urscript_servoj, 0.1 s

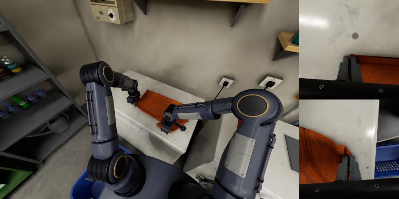R joints -19 51 21 108 -48 46 -4, 372 25 14, 0 0 -100, -98 20 0, 3. L joints 8 41 -9 90 -19 45 -103, 504 324 14, 0 0 -100, 98 -20 0, 3. Torso joints 526. Base. Head 20 49. Camera 46 28 687, 62 23 -75, 34 -94 0
servoj([-0.3272, 0.8981, 0.3583, 1.8836, -0.8419, 0.8012, -0.0675]) # right
rq_move(249) # right
servoj([0.1444, 0.7129, -0.1494, 1.5765, -0.3384, 0.7925, -1.7940]) # left
rq_move(249) # left
set_torso([0.526])
set_base([0.000, 0.000, 0.0000])
set_head([0.3512, 0.8487])

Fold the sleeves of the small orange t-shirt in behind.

servoj([-0.3276, 0.9028, 0.3556, 1.8836, -0.8444, 0.7970, -0.0653]) # right
rq_move(255) # right
servoj([0.1466, 0.7179, -0.1491, 1.5758, -0.3379, 0.7936, -1.7943]) # left
rq_move(246) # left
set_base([0.000, 0.000, 0.0003])
